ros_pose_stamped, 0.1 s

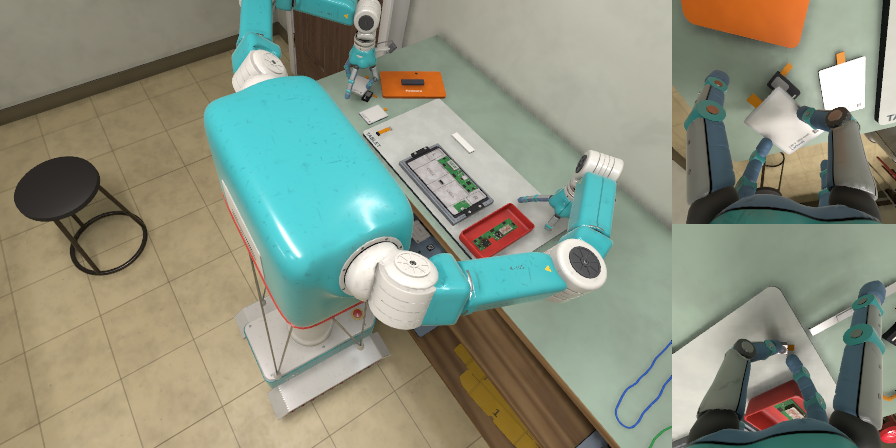R 597 -235 28, 1 -2 -100, -96 -28 0, 12, tips 0 -13 123, 91 0 113, 0 12 123, -93 0 111. L 407 421 66, -1 1 -100, 50 -87 -1, 43, tips 0 28 123, 76 0 121, 0 -29 124, -78 0 121. Base. Camera -171 -426 889, 27 44 -85, 88 -48 3
right_pose: {position: {x: 0.5968, y: -0.2353, z: 0.0284}, orientation: {x: 0.798, y: -0.602, z: 0.010, w: 0.006}}
right_gripper: {position: 0.0116}
right_thumb: {thumb_x: 0.0000, thumb_y: -0.0128, thumb_z: 0.1228}
right_index: {index_x: 0.0908, index_y: 0.0000, index_z: 0.1132}
right_middle: {middle_x: 0.0000, middle_y: 0.0122, middle_z: 0.1226}
right_ring: {ring_x: -0.0935, ring_y: 0.0000, ring_z: 0.1107}
left_pose: {position: {x: 0.4067, y: 0.4214, z: 0.0663}, orientation: {x: -0.966, y: -0.258, z: 0.004, w: 0.005}}
left_gripper: {position: 0.0431}
left_thumb: {thumb_x: 0.0000, thumb_y: 0.0277, thumb_z: 0.1233}
left_index: {index_x: 0.0762, index_y: 0.0000, index_z: 0.1213}
left_middle: {middle_x: 0.0000, middle_y: -0.0289, middle_z: 0.1237}
left_ring: {ring_x: -0.0781, ring_y: 0.0000, ring_z: 0.1211}
base: {forward: 0.0000, left: 0.0000, turn_left: 0.000}

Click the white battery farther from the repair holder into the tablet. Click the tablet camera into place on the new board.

right_pose: {position: {x: 0.5976, y: -0.2357, z: 0.0308}, orientation: {x: 0.798, y: -0.602, z: 0.010, w: 0.006}}
right_gripper: {position: 0.0139}
right_thumb: {thumb_x: 0.0000, thumb_y: -0.0136, thumb_z: 0.1231}
right_index: {index_x: 0.0938, index_y: 0.0000, index_z: 0.1106}
right_middle: {middle_x: 0.0000, middle_y: 0.0137, middle_z: 0.1229}
right_ring: {ring_x: -0.0957, ring_y: 0.0000, ring_z: 0.1084}
left_pose: {position: {x: 0.4085, y: 0.3687, z: 0.0662}, orientation: {x: -0.973, y: -0.232, z: 0.004, w: 0.004}}
left_gripper: {position: 0.0284}
left_thumb: {thumb_x: 0.0000, thumb_y: 0.0117, thumb_z: 0.1166}
left_index: {index_x: 0.0760, index_y: 0.0000, index_z: 0.1213}
left_middle: {middle_x: 0.0000, middle_y: -0.0040, middle_z: 0.1128}
left_ring: {ring_x: -0.0780, ring_y: 0.0000, ring_z: 0.1213}
